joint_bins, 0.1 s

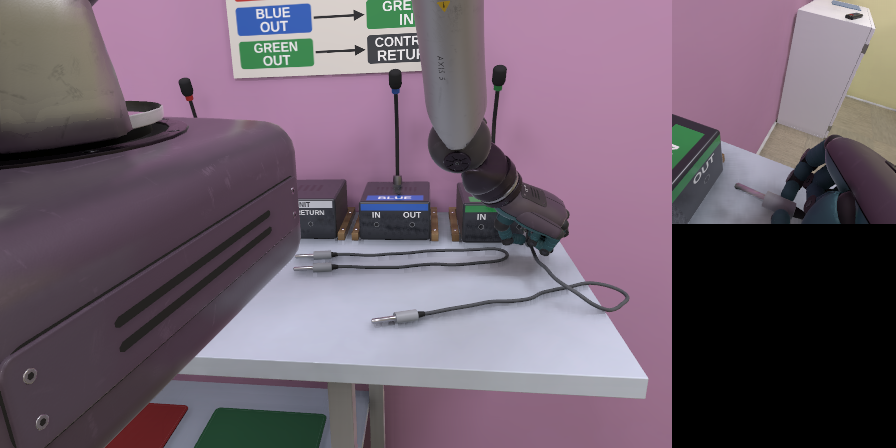R joints 25 72 11 79 64 -31 -8, 662 -249 24, 43 7 -90, 16 -99 0, 2, tips 19 34 106, 18 57 108, 6 46 62, -10 43 55, -22 43 50. Torso joints 761. Base. Camera -139 -214 328, 90 30 -32, 30 -95 -5

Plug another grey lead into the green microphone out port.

128 128 128 128 128 128 128 0 128 128 128 128 128 128 128 128 128 128 128 128 128 128 128 128 128 128 128
